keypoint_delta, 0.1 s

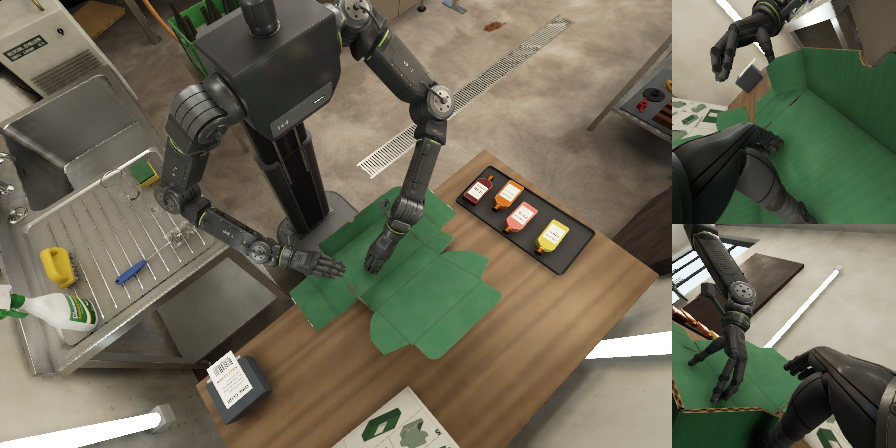R -96 852 265, 71 67 -21, 64 -74 -19, 81, tips 13 -10 102, 18 88 105, 4 90 105, -11 90 102, -23 88 85. L 37 932 325, 1 100 -5, 72 2 69, 81, tips 13 11 103, 18 -89 104, 4 -88 105, -11 -90 102, -24 -88 86. Base. Camera 945, -9 90 43, 99 10 0

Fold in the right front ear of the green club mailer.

R537493522500499499499499499t500504501i500501499m500500500l499500500 L497512498507496510507505510t500500500i500500500m499500502 B500500500
